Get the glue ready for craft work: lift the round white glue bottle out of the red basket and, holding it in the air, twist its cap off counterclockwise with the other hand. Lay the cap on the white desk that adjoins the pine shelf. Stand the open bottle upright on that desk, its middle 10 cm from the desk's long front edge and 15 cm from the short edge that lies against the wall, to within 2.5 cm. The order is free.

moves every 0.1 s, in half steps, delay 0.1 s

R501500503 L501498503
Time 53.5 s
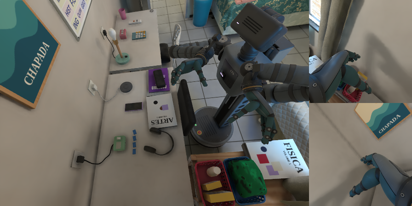C560 R520613336494502400405469505096t515488623i521606624m504606625r487607622l472604602e513656427 L564627291440541431424500565096t515512623i521394624m504394625r487393622l472396602e629599311

E510500
E532500
R503498503 L503500503 E556500
E567500
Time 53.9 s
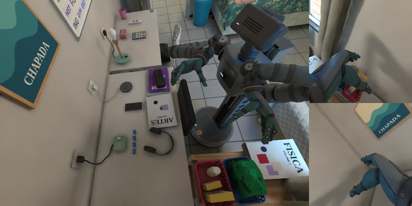C560 R520613336494502400405469505096t515488623i521606624m504606625r487607622l472604602e513656427 L564627290441542431424500565096t515512623i521394624m504394625r487393622l472396602e629599311

E555500
hold
hold
hold
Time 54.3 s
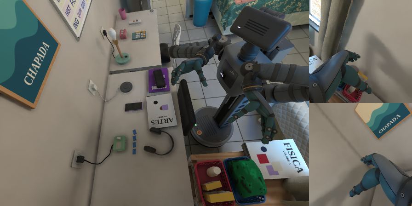C560 R520613336494502400405469505096t515488623i521606624m504606625r487607622l472604602e513656427 L564627291441542431424500565096t515512623i521394624m504394625r487393622l472396602e629599311

hold
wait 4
Li501500500r500511501l500502501
Li502500500m501500500r500542494l502524507
Lm502500500r502564467l506554496
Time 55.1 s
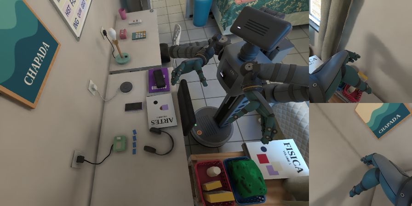C560 R520613336494502400405469505096t515488623i521606624m504606625r487607622l472604602e513656427 L564627291441542431424500565096t515512623i522395624m504394625r487399622l472397603e629599311

Li502500500r503553448l507562468
Lr502525453l504539454
Lr501504475l501512464
Ll500500483
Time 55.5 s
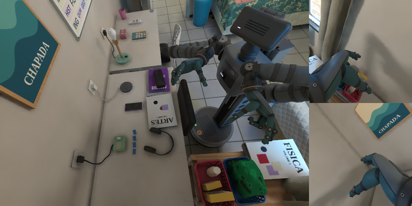C560 R520613336494502400405469505096t515488623i521606624m504606625r487607622l472604602e513656427 L564627291441542431424500565096t515512623i524395624m506394625r490460571l478462570e629599311

Lr500499497
Lr500500498l501500496
Ri501500500r500489501l500498501
Ri502500500m501500500r500458494l502476507
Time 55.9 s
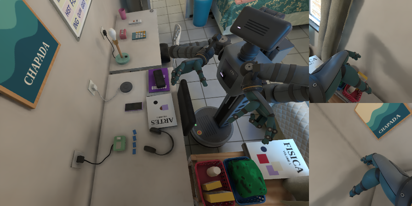C560 R520613336494502400405469505096t515488623i521606624m504606625r487606622l472604602e513656427 L564627291441542431424500565096t515512623i524395624m506394625r490460566l478461560e629599311

Rm502500500r502436467l506446496
Rm502500500r503448447l507438468
Ri501500500r502476454l504461454
Rr501496475l502487462
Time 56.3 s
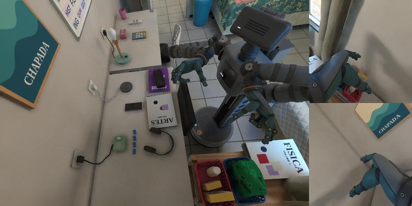C560 R520613336494502400405469505096t515488623i523606624m506606625r490540581l478542588e513656427 L564627291441542431424500565096t515512623i524395624m506394625r490460566l479461559e629599311

Rr500500493l500501484
Ri500498501r500500496l501500495 Li500502501
Rt500506501i500491501m500494500l501500497 L500502503503502500500t500494501i500509501m500506500
Rt500511501i500486501m500488500 L499504502510504500500t500489501i500514501m500512500
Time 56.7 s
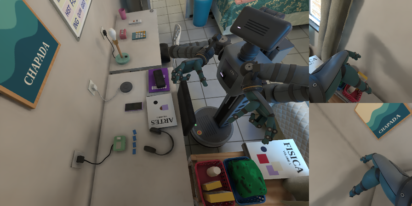C560 R520613336494502400405469505096t515488623i524605625m506606625r490540567l479539561e513656427 L564628291440542431424500565096t515512623i524395625m506394625r490460566l479461559e629599311

Rt500511501i500488500m500488500l500500499 L497508500520510503500t500489501i500512500m500512500
Rt500512500i500490499m500488500 L494514501532514501500t500488500i500510499m500512500
Rt500513500i500489500m500488500 L494522501543518502500t500487500i500511500m500512500
Rt500513500i500489500m500488500 L490528500556522504500t500487500i500512500m500512500e527550453
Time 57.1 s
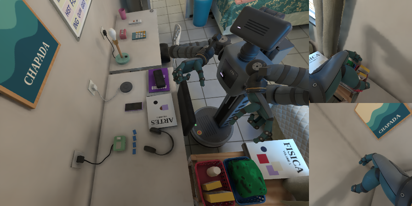C560 R520613336495502400405469505073t515502624i523588625m506591625r490540566l479539560e513656427 L562631291435553446430486570073t515498624i524412625m506409625r490460566l479461559e631603305

Rt500506500i500494500m500490500 L489528502564526507500t500489500i500506500m500511500e534552463
Rt500504500i500496500m500495500 L488528506567526510500t500496500i500504500m500505500e533552469
Rt500503500m500497500 L488526509568524513500t500497500m501504500e516562457
Rt500504500i500497500m500498500 L488522509569522514500t500497500i500503500e498578442
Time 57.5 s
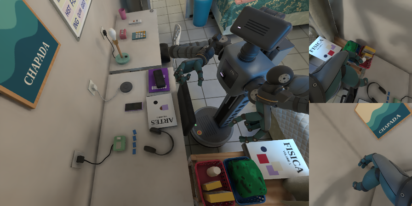C560 R520613336495502400405469505054t515511624i523580625m506580625r490540566l479539560e513656427 L559637292426565483443453568051t515487624i524420625m506420625r490460566l479461559e638615296

Rt501518498i499491499m500491498r500500498l500500498 L488522506571518515500t501483498i499509499m500509498r500499498l500500498e485588437
Rt500503500i500499500m500498500r500500501l501500500 L490520507571516515500t500497500i500502500m500502500r500499500l501500500e490586450
Rt500498500i500503500m500501500r500500501 L490514510567512517500t500502500i500498500m500499500l500500501e495572469
L493508510560508517500r500500501e498564479
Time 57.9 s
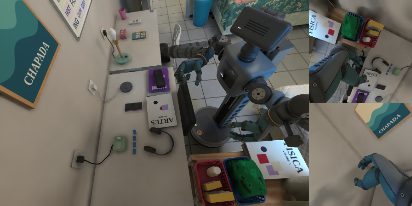C560 R520613335495502400405469505039t516521624i523575625m506575625r490540565l479539559e513656427 L556642296419549533462414534037t516478624i523426625m506426625r490459565l479461559e637633284

L493508510558506515500e517540497
L492508507563504516500e537522514
L493506502569500518500e536514519
L493504500573498519500
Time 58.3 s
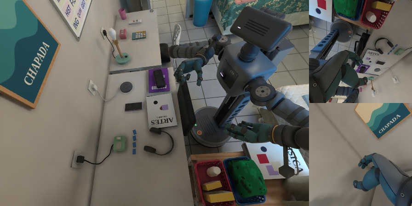C560 R520613336494502400405469505049t515515624i523579625m506578625r490540566l479539560e513656428 L554642298416517552475404491047t515484624i524422625m507422625r490459566l478461560e641643283

L492502497571494518500
L492500494573492516500
L493500492573490516500
L493500490572486513500
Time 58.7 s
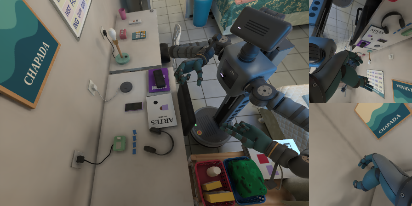C560 R520613336495502400405469505049t515515624i523579625m506578625r490540566l479539560e513656428 L551640296414477546489421439047t515484624i524422625m507422625r490459566l478461560e647647287

L492498487571484512500
L491500481572482511500
L492502477571478508500
L493502475571476505500
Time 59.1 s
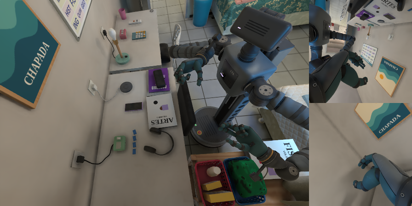C560 R520613336495502400405469505049t515515624i523579625m506578625r490540566l479539560e513656428 L549639291414453519503458409047t515484624i524422625m507422625r490459566l478461560e651650290

L493504472570476502500
L494508468570476499500
L495512466570474497500
L495514466569474494500
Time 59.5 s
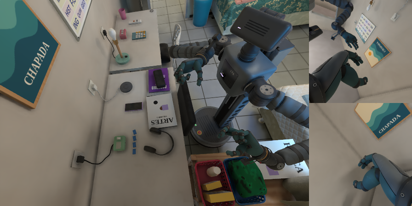C560 R520613336494502400405469505049t515515624i523579625m506578625r490540566l479539560e513656428 L547641281415455471524517404047t515484624i524422625m507422625r490459566l478461560e655654293

L495518466569474491500
L498520466564476487500e515540521
L498522469561478485500e509548519
L499522474552482486500e503540512
